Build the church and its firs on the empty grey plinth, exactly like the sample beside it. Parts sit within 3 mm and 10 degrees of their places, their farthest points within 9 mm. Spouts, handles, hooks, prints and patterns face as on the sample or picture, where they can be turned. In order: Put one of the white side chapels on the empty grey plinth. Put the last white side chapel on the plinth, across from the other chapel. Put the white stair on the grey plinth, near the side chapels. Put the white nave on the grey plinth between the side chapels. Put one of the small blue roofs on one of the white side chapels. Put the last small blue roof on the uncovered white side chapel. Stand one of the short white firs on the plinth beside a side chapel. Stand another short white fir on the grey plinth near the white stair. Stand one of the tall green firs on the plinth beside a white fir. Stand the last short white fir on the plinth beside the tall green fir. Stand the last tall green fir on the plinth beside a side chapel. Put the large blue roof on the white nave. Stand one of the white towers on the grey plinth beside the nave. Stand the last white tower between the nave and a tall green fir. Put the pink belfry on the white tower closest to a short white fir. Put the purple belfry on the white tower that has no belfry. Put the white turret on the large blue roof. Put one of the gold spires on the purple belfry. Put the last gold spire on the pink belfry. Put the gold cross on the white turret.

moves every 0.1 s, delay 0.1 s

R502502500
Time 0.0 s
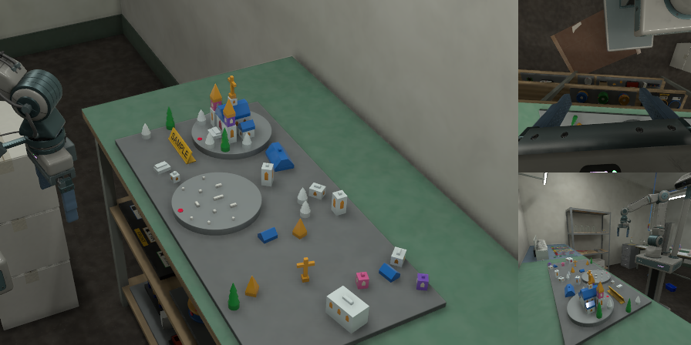C538 R405732531501600500442501582110e328645544

B501500496
B503500487
R503501499 B505500474
B507500461
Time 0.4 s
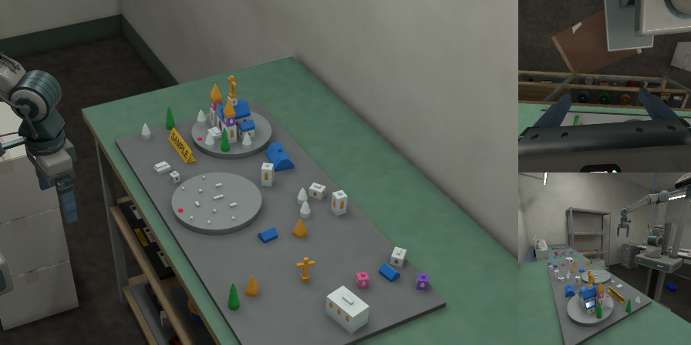C538 R405732530501600499444501583110e328645544

B510500450
R502502499 B512499441
B513499433
B514499428
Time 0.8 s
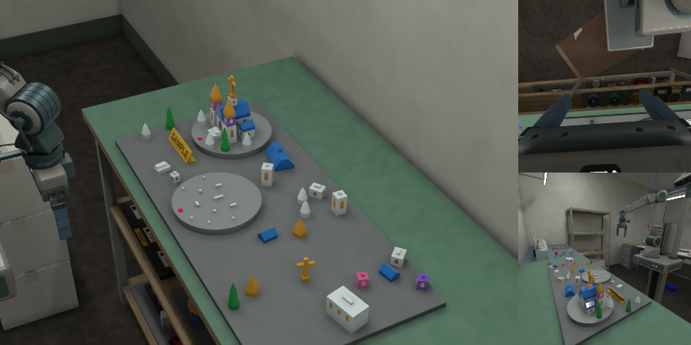C538 R406732519501600499458501591110e332645545

B515499424
B515499422
B515499422
B515499425
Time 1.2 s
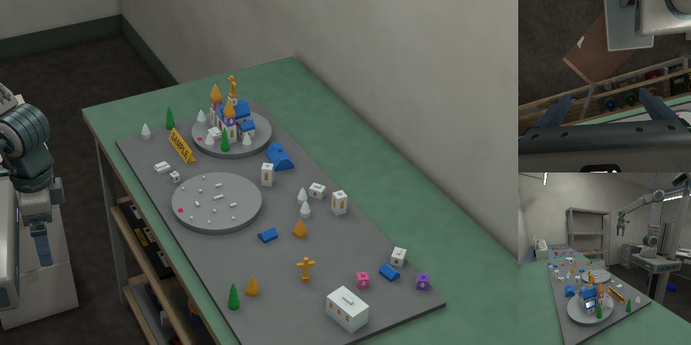C538 R404732503501600499479501598110e337645545

B514499430
B513499437
B511499444
B510499453
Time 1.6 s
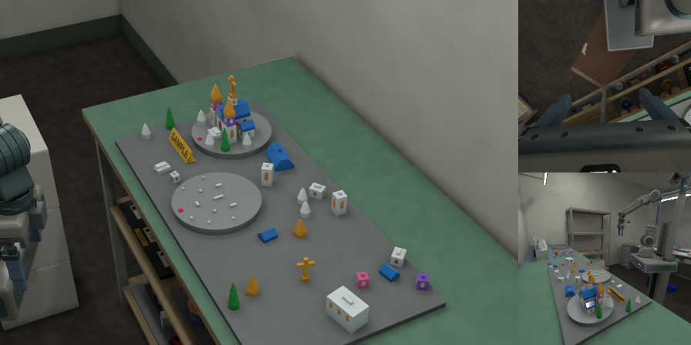C538 R399732490501600499499501600110e343645544

B507499467
B504499481
R501501499
R501501500 B504500507
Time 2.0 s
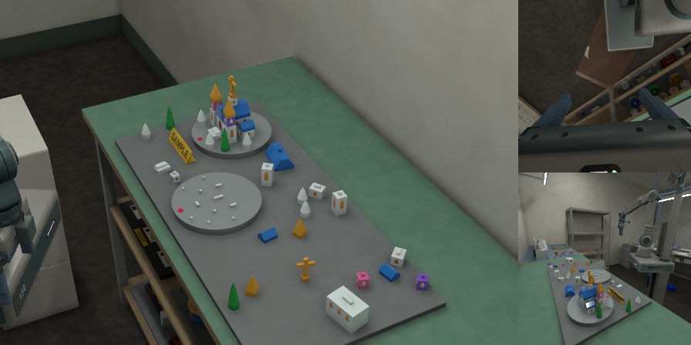C538 R397732483501600499508501600110e345645543

B510500522
B518500538
B526501551
R504503496 B532501562
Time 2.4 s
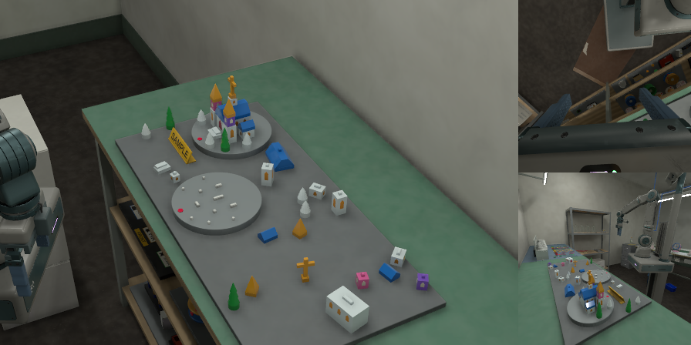C538 R406732488501600499501501600110e349645543

B536502571
R502501501 B538502576
B539503578
B538503576
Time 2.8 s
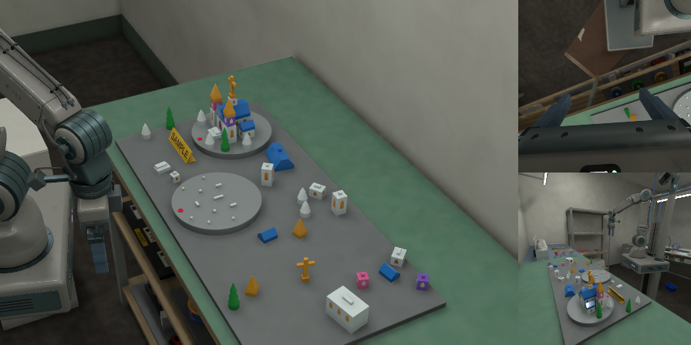C538 R434732504501600499481501598110e365645546

B536503572
B531502562
B526502551
B520501539
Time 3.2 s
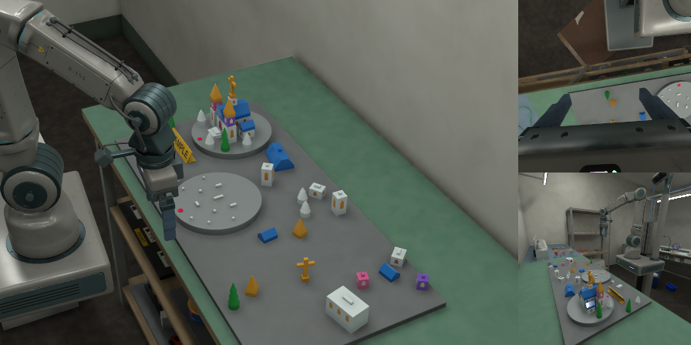C538 R457732522500600499462501593110e378645551

R492499501 B512501524
hold
hold
hold
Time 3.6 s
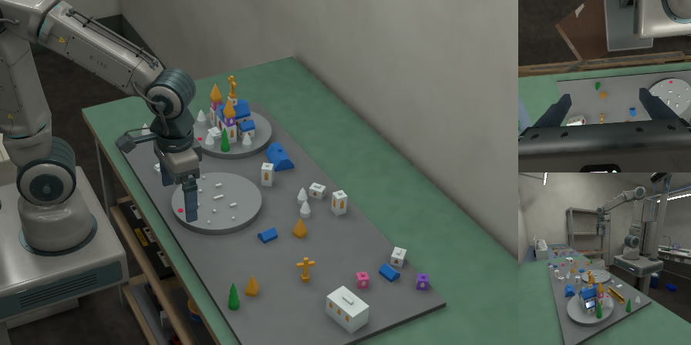C538 R461732532501600499456502590110e382645554

hold
R501501499
hold
hold
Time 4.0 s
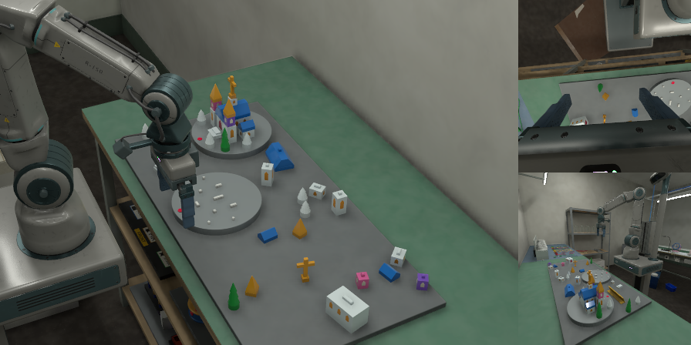C538 R460732528501600500457501590110e381645554

hold
R501492504 B500500500
R503485502500499500500
R512485501501498499500
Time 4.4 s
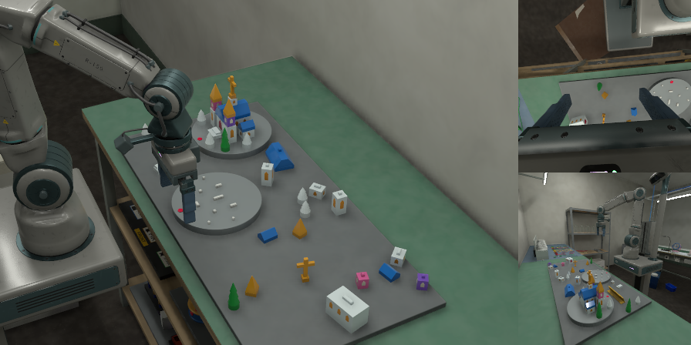C538 R461729530501600499457501590110e381645554

R523492503501496498500
R535502506502494498500
R543510510502493497460
R548516511502492497460
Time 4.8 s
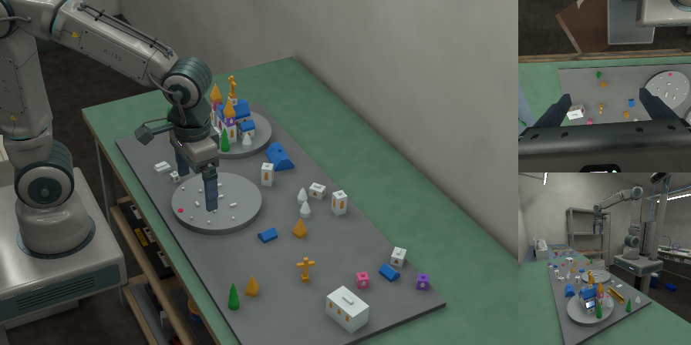C538 R472727534503600501450501587110e388644555

R548519511502492497460
R548520511502492497465
R547520511503492496500
R547520511503492496500
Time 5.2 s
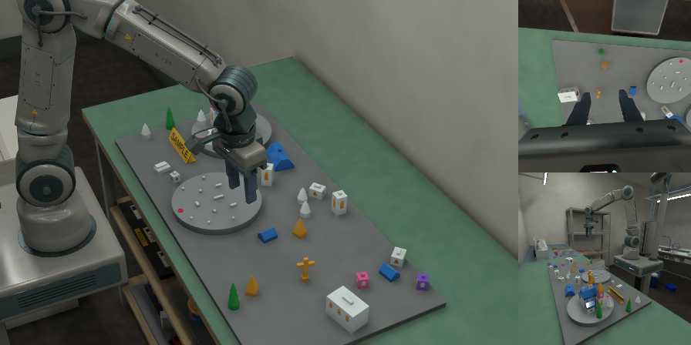C538 R494735541507600504440501580045e409646560

R547520510503492497500
R548520513503491497500
R548520514503491497500
R548519514503492497500
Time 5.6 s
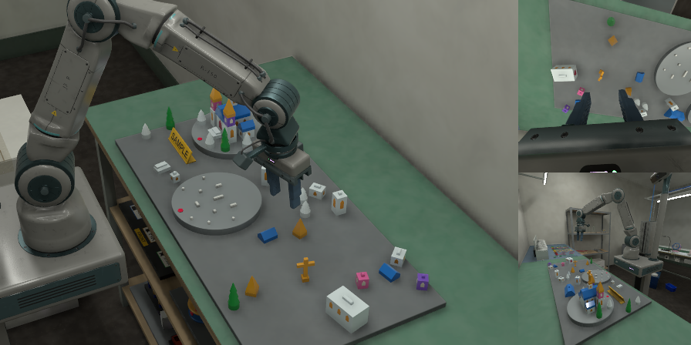C538 R514743547510599509430500572045e428652563

R547519513503492497500
R547520514503492497500
R547520514503492497500
R548520514503492497500
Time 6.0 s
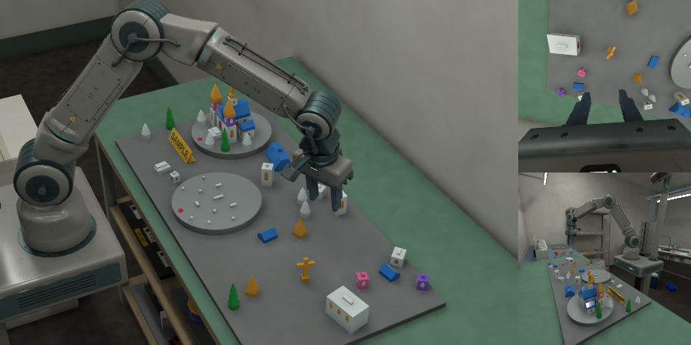C538 R535751553512598515422500563045e446662564

R547521514503492497500
R545524514503492497500e537539506
R544527514503492498500
R542530513503492498500
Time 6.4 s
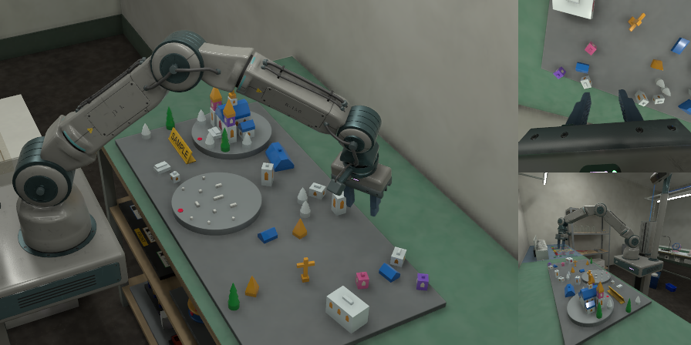C538 R555760560513597520415500553045e462678562

R539533512503492497500
R534537510503493498500
R529541509503494498500
R521543506503495498500
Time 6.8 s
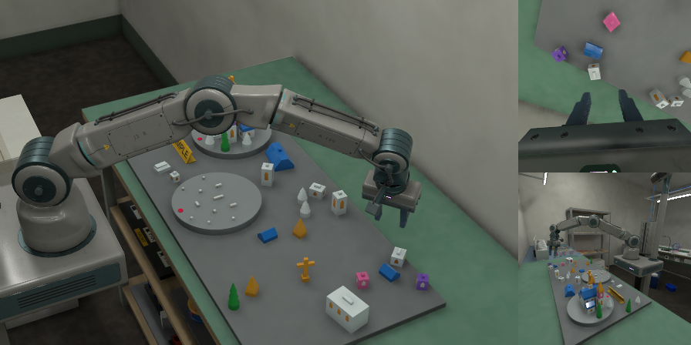C538 R571774565512596526410500543045e477700559

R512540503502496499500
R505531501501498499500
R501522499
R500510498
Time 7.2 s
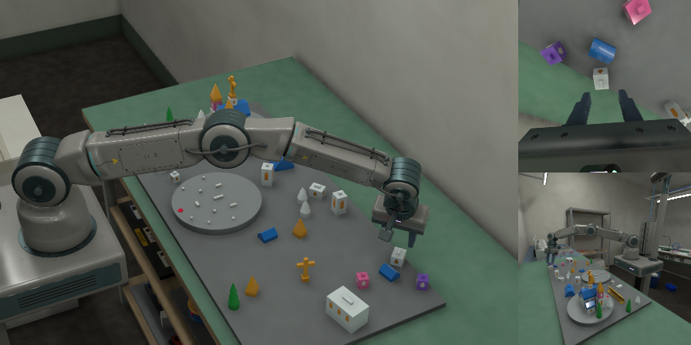C538 R576790567512595528408500539045e483717557

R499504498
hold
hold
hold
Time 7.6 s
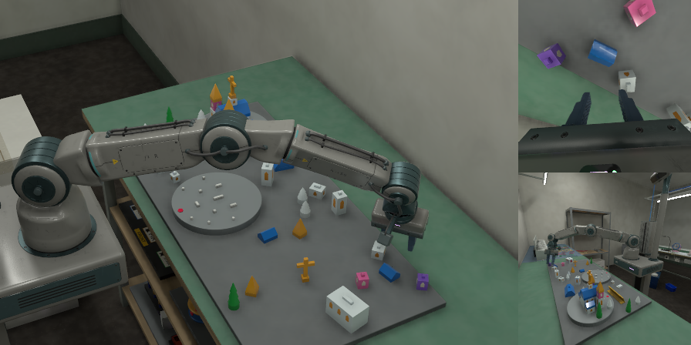C538 R576791567513595528408501539045e483718557

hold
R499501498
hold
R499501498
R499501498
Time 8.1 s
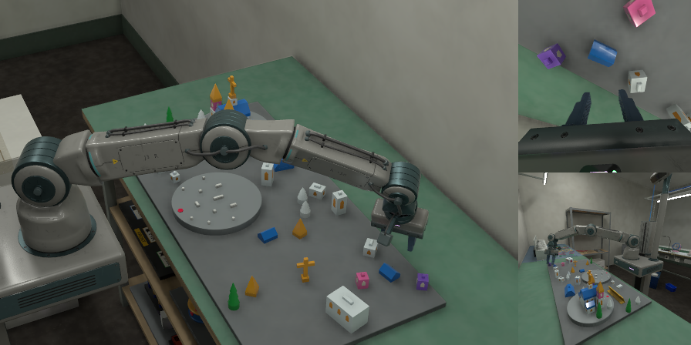C538 R576791567513595528408501539045e483718557

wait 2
R499493499500499500500
R498485500498499501500
R491481502494499503500
R483483506490499504500
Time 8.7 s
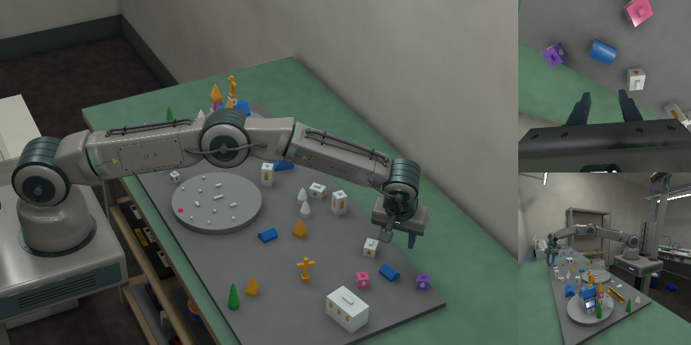C538 R576788567512595527407501538045e482716557

R476490511488499505500
R472498512486499506500
R476509509487499505500
R483516506490499504500
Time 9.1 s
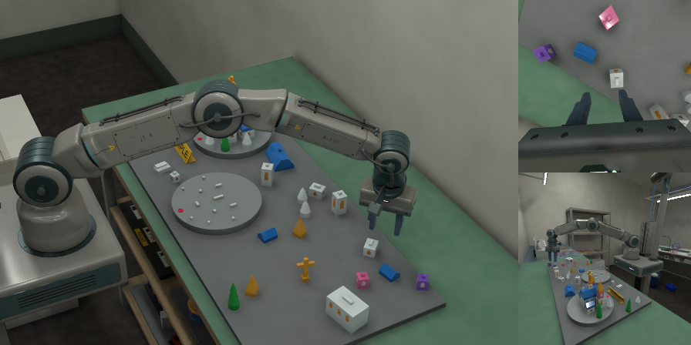C538 R567784571505599511407500537045e479705568

R491519502494499503500
R496517499
R499509499
hold
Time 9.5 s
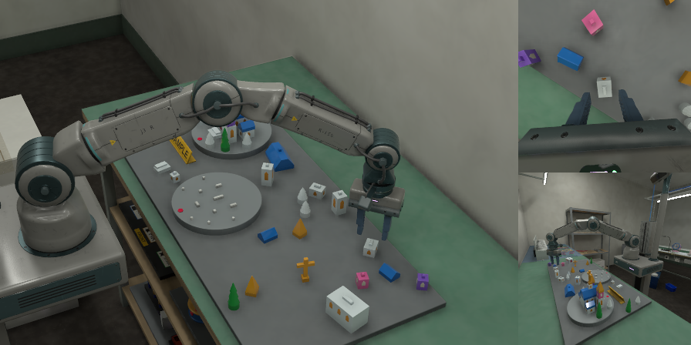C538 R562790573500600501406500535045e478705574

hold
hold
R500507499e501508511
R500514499500501500500
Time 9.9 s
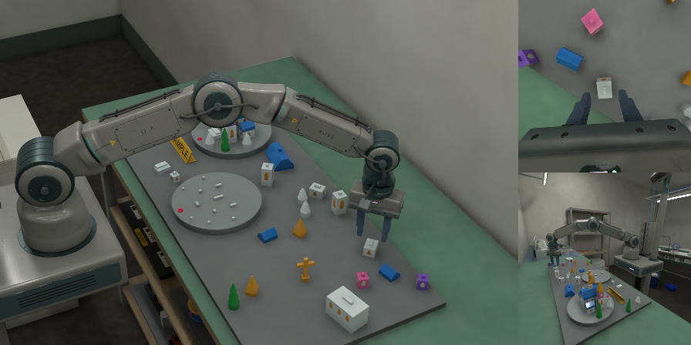C538 R562791573501600501406500535045e478706574

R499520499
R499522498
R499519498
R500513499
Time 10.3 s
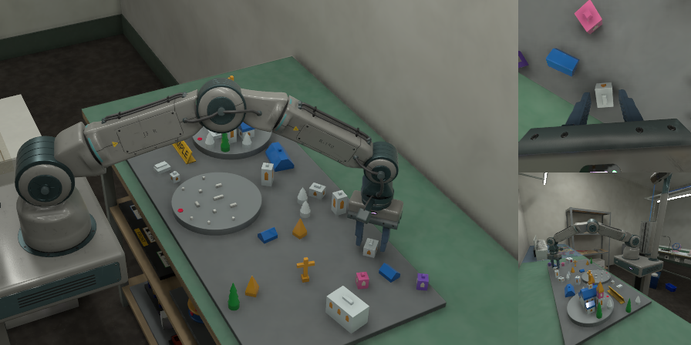C538 R562799573500600501407500536045e479710575

R499506499
R499503499
hold
hold
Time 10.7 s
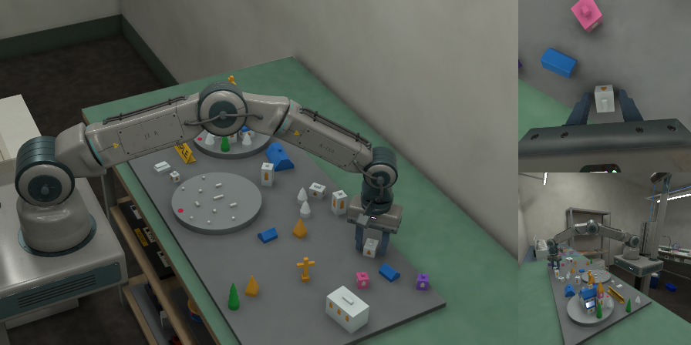C538 R562802573500600501407500536045e480712575

R499500498500500500460
R499500498500500500460
R499501499500500500471
R499501499
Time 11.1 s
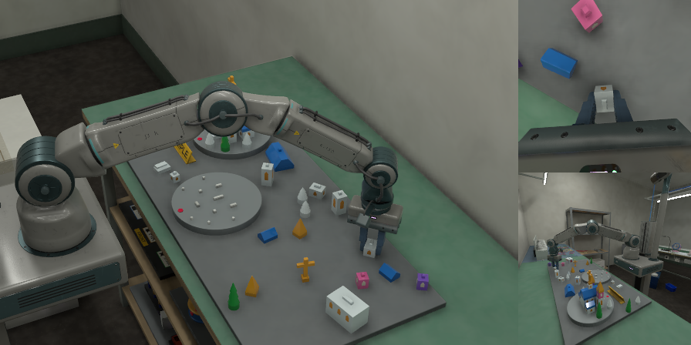C538 R562802573500600500407500536025e480712575

R499499499
R499492499
R497482500500501500500
R490475504500503500500
R482473510500506500500
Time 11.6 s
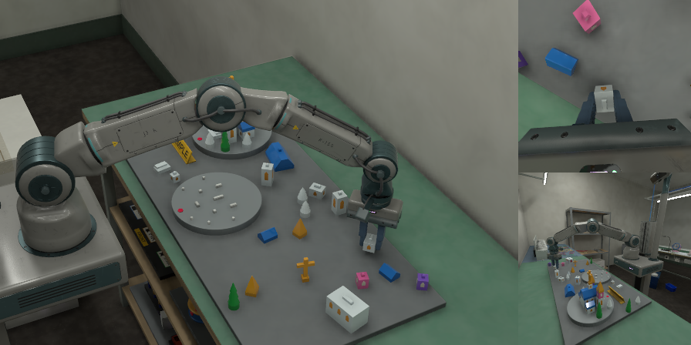C538 R562797574500600500407500537025e479709576

R470477517500508500500
R461483523501510500500
R456489526501510500500
R455494526500510500500
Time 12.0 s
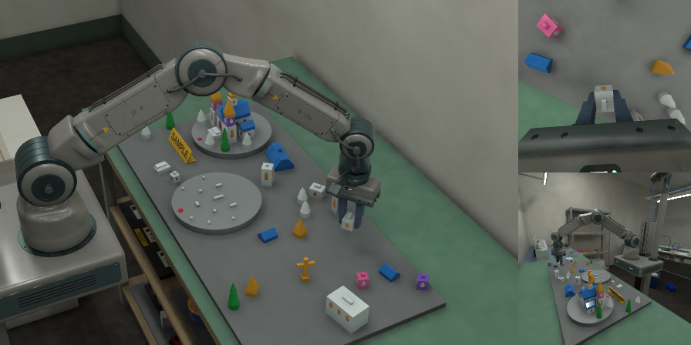C538 R548788582501600501413500549025e470692582

R455498526500510501500e470476531
R455499526500510501500
R455499526500511501500
R455498526500511501500
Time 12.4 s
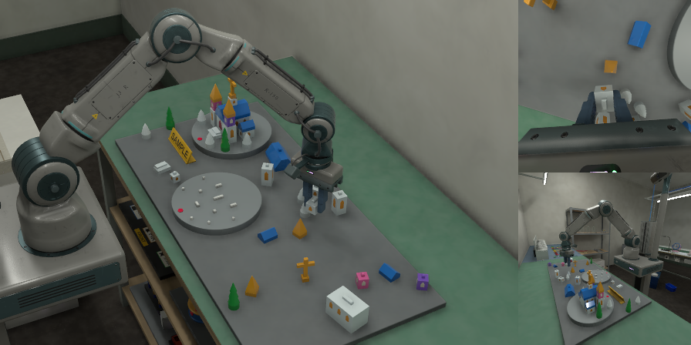C538 R529787594501600501421500562025e457679592

R455498526500510500500
R455499527500510500500
R455499527500510501500
R455499526500510501500
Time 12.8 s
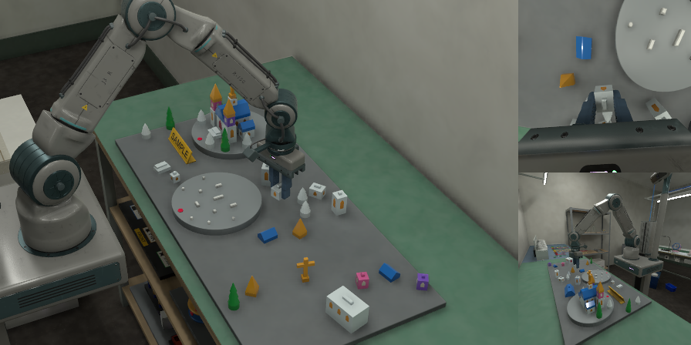C538 R509786606501600501432500573025e444670598

R455499526500510500500
R455499526501510500500e468493521
R455501526501510501500e469496521
R457504526500510501500e472498519
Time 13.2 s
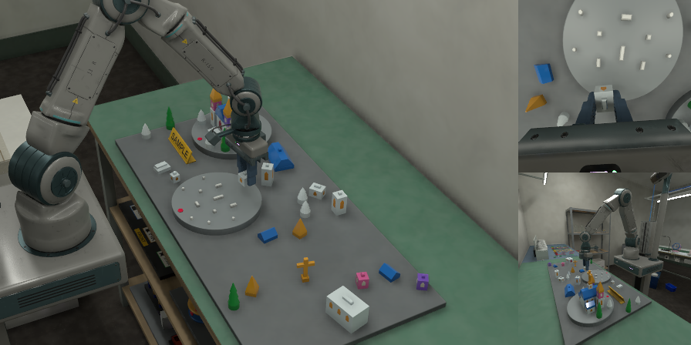C538 R490785618501600501444499583025e430664603

R463509522500509500500e479502519
R470514517500508500500
R482517509
R492517503500502500500
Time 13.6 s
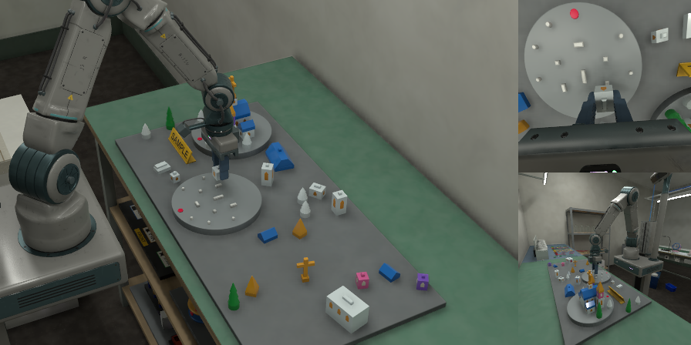C538 R475790628500600500455500589025e421663608

R499510499501501500500
hold
R500501498
hold
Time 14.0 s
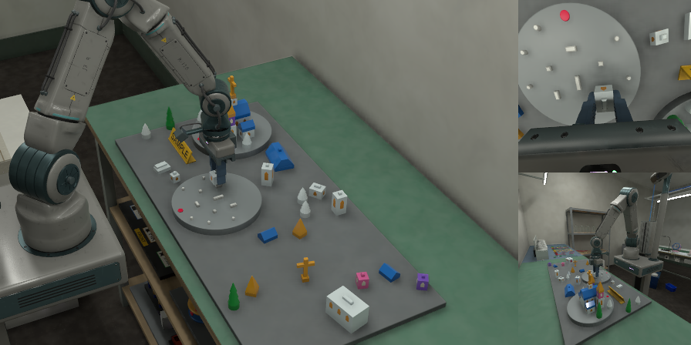C538 R474793628500600501456499590025e422664610

hold
R500502498
R500503497
R500504497
